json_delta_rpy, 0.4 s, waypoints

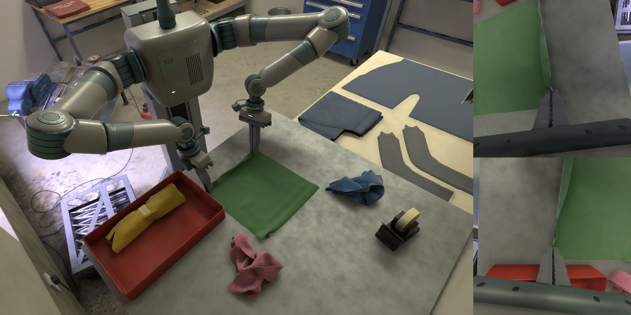R 500 -143 26, 22 12 -97, 95 18 24, 2. L 455 95 25, 28 -23 -93, -95 -18 -24, 3. Base. Camera 1130 -391 887, -58 35 -73, 56 83 -5

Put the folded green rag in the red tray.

{"right": {"position": {"x": 0.9, "y": 1.3, "z": 1.1}, "rotation": {"roll": -0.7, "pitch": 0.3, "yaw": 0.0}, "grip": 0.12}, "left": {"position": {"x": 1.1, "y": 0.9, "z": 0.8}, "rotation": {"roll": 0.2, "pitch": 0.4, "yaw": 0.0}, "grip": 0.10}, "base": {"forward": -0.1, "left": -0.1, "turn_left": 0.0}}
